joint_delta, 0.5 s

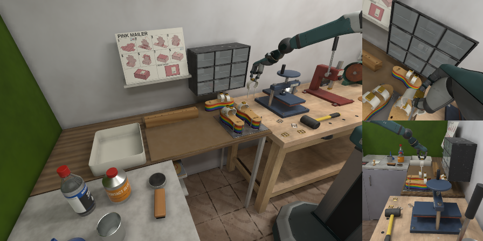R joints 69 22 93 25 26, 312 -580 1203, 28 0 -96, 1 -100 0, 9, tips 15 30 125, 16 63 125, 7 44 65. Torso joints 731. Base. Camera 1012 276 1581, -21 -82 -54, -95 29 -6

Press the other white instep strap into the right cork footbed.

R494547540419507491t500505499i500494499m500500500 B500500500
